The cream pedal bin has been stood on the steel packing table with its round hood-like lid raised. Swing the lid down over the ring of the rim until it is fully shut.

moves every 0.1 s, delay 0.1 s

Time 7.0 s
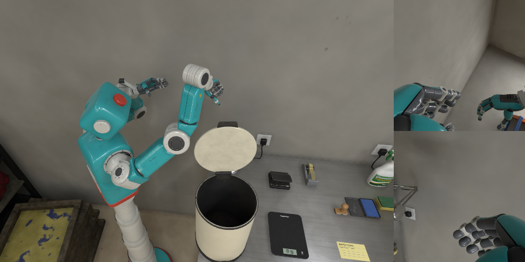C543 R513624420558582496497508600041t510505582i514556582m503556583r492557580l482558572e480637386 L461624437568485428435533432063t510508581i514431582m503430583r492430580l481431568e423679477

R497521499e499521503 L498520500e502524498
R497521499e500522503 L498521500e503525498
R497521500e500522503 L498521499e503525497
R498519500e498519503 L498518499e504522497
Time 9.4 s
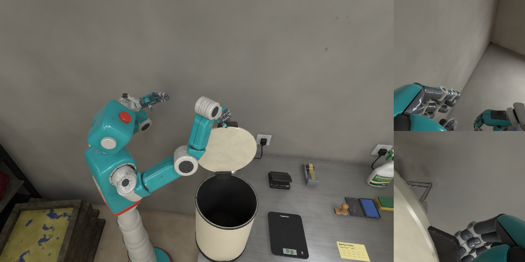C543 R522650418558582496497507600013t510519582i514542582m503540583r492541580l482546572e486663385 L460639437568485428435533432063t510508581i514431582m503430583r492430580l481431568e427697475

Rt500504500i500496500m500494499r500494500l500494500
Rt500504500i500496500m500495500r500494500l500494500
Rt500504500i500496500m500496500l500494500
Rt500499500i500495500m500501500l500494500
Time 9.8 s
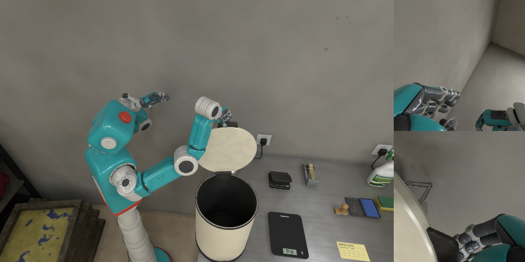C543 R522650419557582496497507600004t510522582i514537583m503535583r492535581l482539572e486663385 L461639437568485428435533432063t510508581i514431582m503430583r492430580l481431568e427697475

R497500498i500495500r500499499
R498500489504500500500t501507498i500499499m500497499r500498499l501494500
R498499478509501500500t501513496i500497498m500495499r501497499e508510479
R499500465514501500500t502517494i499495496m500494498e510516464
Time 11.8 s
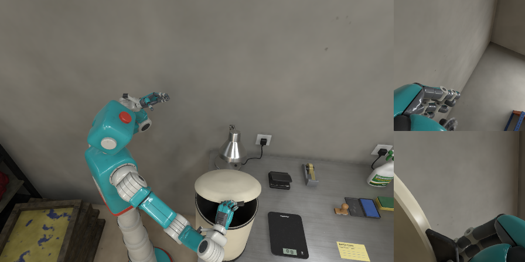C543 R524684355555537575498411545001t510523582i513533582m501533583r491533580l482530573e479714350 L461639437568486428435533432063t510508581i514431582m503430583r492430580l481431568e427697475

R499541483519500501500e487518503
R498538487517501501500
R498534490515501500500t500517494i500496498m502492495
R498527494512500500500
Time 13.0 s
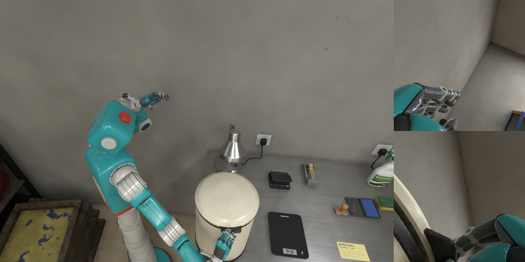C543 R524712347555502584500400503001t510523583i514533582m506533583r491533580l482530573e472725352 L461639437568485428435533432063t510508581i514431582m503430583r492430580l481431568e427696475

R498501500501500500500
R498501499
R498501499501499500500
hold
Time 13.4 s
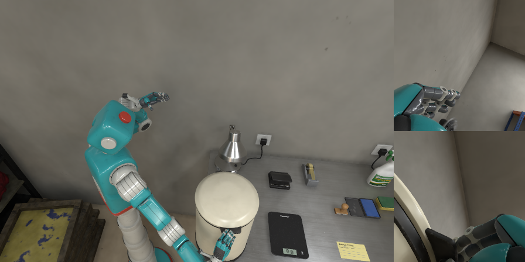C543 R524713347555501584500400501001t510523582i513534582m501534583r492534581l482530573e472725352 L460639437568485428435533432063t510508581i514431582m503430583r492430580l481431568e427696475

hold
Rt500513495i500495498r500498499
R498499498t500505498i500498499m501496498r500499500
Rt500499500i500501500m500501500r500501500
R497499498t500497500i500503500m500503500r500503500l499503501
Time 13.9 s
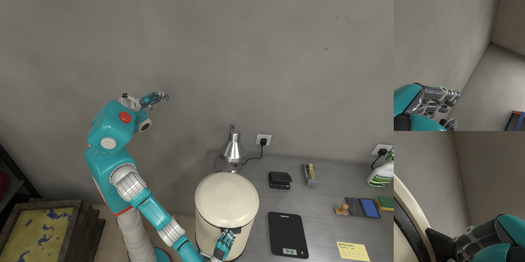C543 R524714347555500584500400500002t510524582i514535583m501535584r492535581l482530573e472724352 L460639437568485428435533432063t510508581i514431582m503430583r492430580l481431568e427697475

R497499498t500495500i500504500m500504499r500505500l499504501
R497499498t500486500i500514500m499515499r499515500l500518501
R496498498t500484500i500518500m500518499r500517500l499524499
R493497496m500514500r500513500l499523499
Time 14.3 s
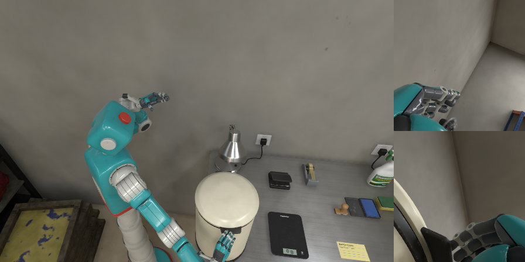C543 R523714345554500584500400500019t509515582i514544583m500544583r491544581l482539574e472724351 L461639436568486428435533432063t510508581i514431582m503430583r492430580l481431568e427697475

R487496487499500500500m501509500l500512498
R480494478m502503500r501505499l501506498e489497482
R474492473499500500500e483497478
R471491472499500500500l500502499e483495479
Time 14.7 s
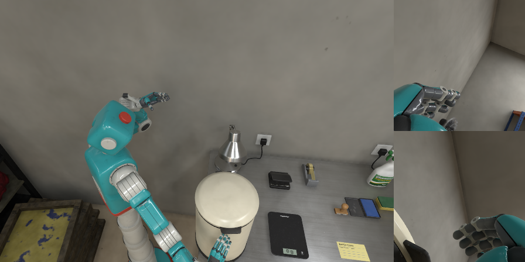C543 R518712338555501584500400501040t509506582i514555583m502556583r492555581l482556572e469724347 L461639437568486428435533432063t510508581i514431582m503430583r492430580l481431568e427697475

R473490476499500500500r500501500e486495483
R478491483499500500500e488496487
R485493490
R490495494
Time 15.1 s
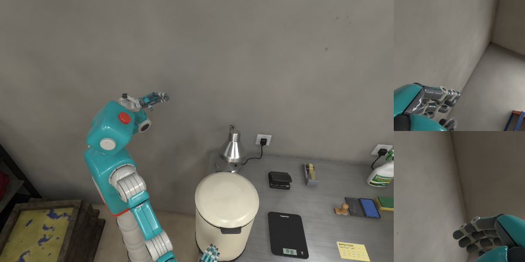C543 R508709328555503584500400503040t509505582i514556583m502556583r492557580l482557572e462722339 L460639437568485428435533432063t510508581i514431582m503430583r492430580l481431568e427697475

hold
R497498500
hold
hold
hold
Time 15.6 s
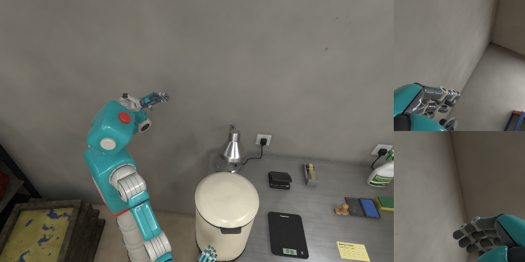C543 R506708327555503584500400503040t509505582i514556583m502556583r492557580l482557572e461722338 L461639437568486428435533432063t510508581i514431582m503430583r492430580l481431568e427697475

hold
hold
R499498502
hold
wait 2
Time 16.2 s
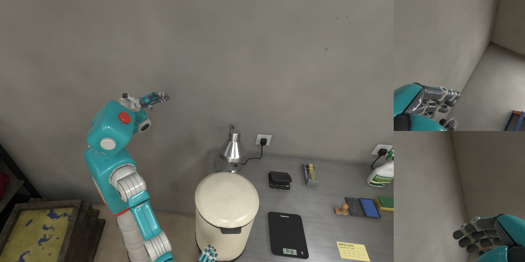C543 R507708328555503584500400503040t509505582i514556583m502556583r492557580l482557572e461722339 L461639437568486428435533432063t510508581i514431582m503430583r492430580l481431568e427697475

hold
hold
hold
hold
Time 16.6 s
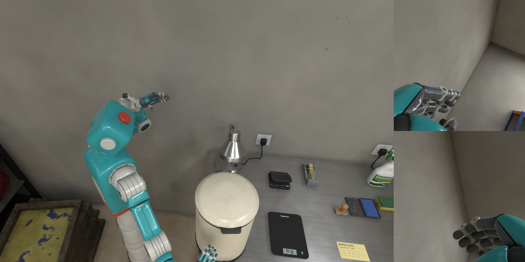C543 R507708328555503584500400503040t509505582i514556583m502556583r492557580l482557572e461722339 L461639437568486428435533432063t510508581i514431582m503430583r492430580l481431568e427697475

hold
hold
hold
hold
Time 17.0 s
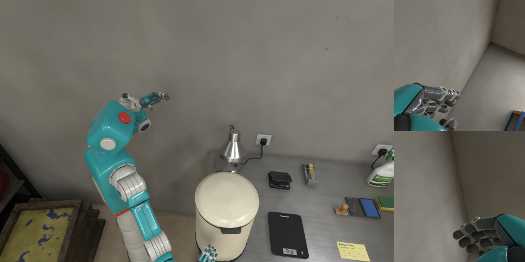C543 R507708328555503584500400503040t509505582i514556583m502556583r492557580l482557572e461722339 L461639437568486428435533432063t510508581i514431582m503430583r492430580l481431568e427697475

done
